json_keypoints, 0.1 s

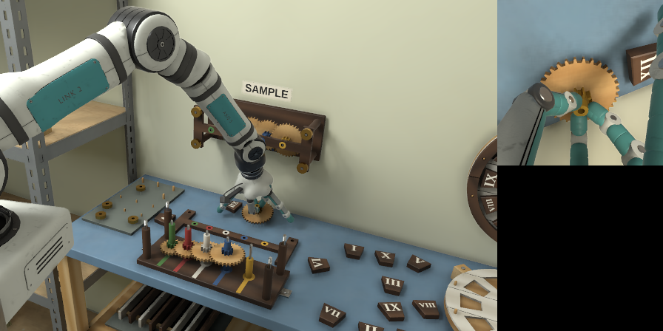R 679 -373 40, 40 -10 -91, 91 -9 41, 8, tips 0 -10 144, 102 -33 139, 9 10 146, -9 10 145, -103 -33 138. Base. Camera -422 -462 688, 90 10 -43, 14 -99 6
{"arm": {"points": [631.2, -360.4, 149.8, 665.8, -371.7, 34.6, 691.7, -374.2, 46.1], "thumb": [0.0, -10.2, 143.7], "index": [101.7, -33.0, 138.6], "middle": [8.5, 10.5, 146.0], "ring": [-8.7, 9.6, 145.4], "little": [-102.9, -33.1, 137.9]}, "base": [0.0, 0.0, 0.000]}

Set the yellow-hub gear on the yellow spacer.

{"arm": {"points": [628.2, -359.3, 156.0, 666.6, -370.9, 42.5, 684.8, -372.7, 50.6], "thumb": [0.0, -1.1, 138.6], "index": [96.2, -31.2, 142.1], "middle": [-0.5, -0.5, 137.8], "ring": [0.6, -0.4, 137.6], "little": [-99.0, -32.5, 140.0]}, "base": [0.0, 0.2, 0.000]}
